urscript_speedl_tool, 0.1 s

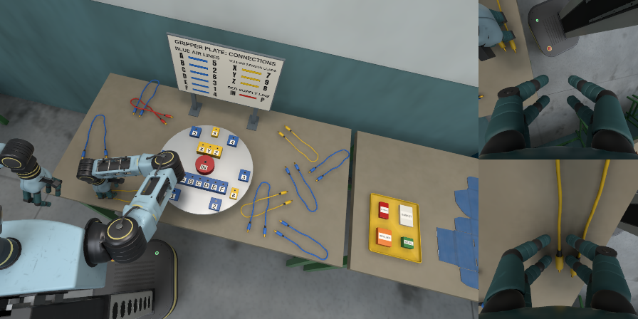R -473 1145 364, 0 100 0, 1 0 -100, 21, tips 19 -18 131, 19 19 131, -19 19 131, -19 -18 131. L -598 948 271, -6 96 -29, -29 -29 -91, 28, tips 18 22 131, 19 -22 131, -19 -22 131, -19 22 131. Base. Camera 1939, 6 91 41, 100 -7 0

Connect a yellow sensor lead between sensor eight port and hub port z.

speedl(in_tool([0.000, 0.000, 0.000, 0.00, 0.00, 0.00]), a=5) # right
rq_move(223) # right
set_thumb([0.000, 0.000, 0.000]) # right
set_index([0.000, -0.011, -0.008]) # right
set_middle([0.000, -0.010, -0.009]) # right
set_ring([0.000, 0.000, 0.000]) # right
speedl(in_tool([0.000, 0.000, 0.000, 0.00, 0.00, 0.00]), a=5) # left
rq_move(192) # left
set_thumb([0.000, 0.000, 0.000]) # left
set_index([0.000, 0.000, 0.000]) # left
set_middle([0.000, 0.000, 0.000]) # left
set_ring([0.000, 0.000, 0.000]) # left
set_base([0.000, 0.000, 0.00])
